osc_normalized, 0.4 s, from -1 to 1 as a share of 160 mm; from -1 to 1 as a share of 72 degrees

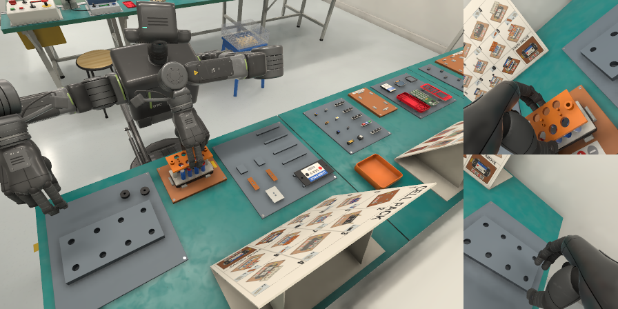R 524 -382 146, 1 0 -100, 100 0 1, 38, tips 15 20 125, 24 74 125, 6 73 125, -10 40 66, -21 39 59. L 505 -60 89, 0 0 -100, -100 0 0, 55, tips 16 -11 125, 24 -80 125, 7 -81 125, -10 -43 56, -22 -42 51. Base. Camera 960 -217 639, -55 37 -75, 50 86 5

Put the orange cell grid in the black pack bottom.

[0.000, 0.000, 0.000, 0.000, 0.000, 0.000, 0.21, 0.000, 0.000, 0.000, 0.000, 0.000, 0.000, 0.000, 0.000, 0.000, 0.000, 0.000, 0.000, 0.000, 0.000, 0.000, 0.008, 0.003, -0.032, -0.010, 0.000, 0.000, 0.17, 0.000, 0.000, 0.000, 0.000, 0.000, 0.000, 0.000, 0.000, 0.000, 0.000, 0.000, 0.000, 0.000, 0.000, 0.000, 0.000, 0.000, 0.000]
